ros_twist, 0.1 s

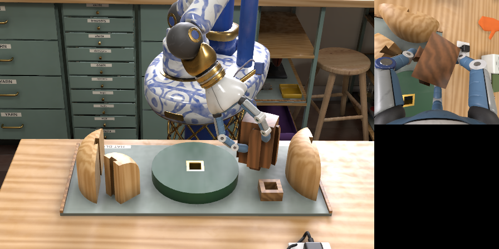R 517 355 156, -4 66 -75, 100 6 0, 63, tips 0 -50 147, 26 20 145, -28 20 145. Camera 1491 591 794, -79 -32 -53, -39 92 3

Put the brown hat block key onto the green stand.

twist: {linear: {x: 0.004, y: -0.199, z: 0.007}, angular: {x: 0.01, y: 0.01, z: -1.68}}
gripper: {position: 0.048}
thumb: {thumb_x: 0.000, thumb_y: 0.000, thumb_z: 0.000}
index: {index_x: 0.010, index_y: -0.006, index_z: 0.000}
middle: {middle_x: 0.000, middle_y: 0.000, middle_z: 0.000}
